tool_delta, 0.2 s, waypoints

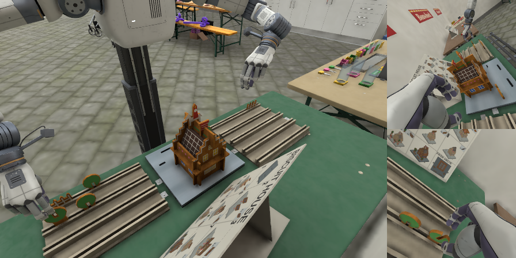R -434 511 307, 0 100 0, 59 0 -81, 31, tips 15 24 125, 24 70 125, 7 70 125, -10 41 66, -22 39 60. L 189 345 681, -14 97 -18, 61 23 76, 31, tips 15 -24 124, 24 -70 125, 7 -70 125, -10 -40 66, -21 -39 60. Base. Camera 618, -2 63 78, 100 4 0

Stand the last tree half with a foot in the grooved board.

R501500518500500500489t500506500i500495500m500495500r500500500l500500500 L500500500500500500501t500500500i500499500r500500499l499500500 B500500500
